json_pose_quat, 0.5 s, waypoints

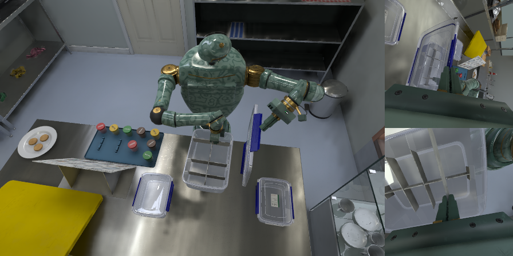R 412 35 140, 0 0 -100, -99 12 0, 2. L 509 232 426, 41 -65 -64, -6 -72 69, 2. Base. Camera 1062 34 1204, -57 -10 -82, -9 99 -7
{"right": {"position": [0.412, 0.035, 0.140], "rotation": [0.000, -0.664, 0.748, 0.003], "gripper": 0.002}, "left": {"position": [0.509, 0.232, 0.426], "rotation": [0.371, 0.904, 0.050, 0.206], "gripper": 0.002}, "base": [0.000, 0.000, 0.000]}

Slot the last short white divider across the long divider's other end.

{"right": {"position": [0.413, 0.034, 0.072], "rotation": [0.002, -0.664, 0.748, 0.002], "gripper": 0.000}, "left": {"position": [0.509, 0.232, 0.427], "rotation": [0.374, 0.903, 0.050, 0.205], "gripper": 0.000}}
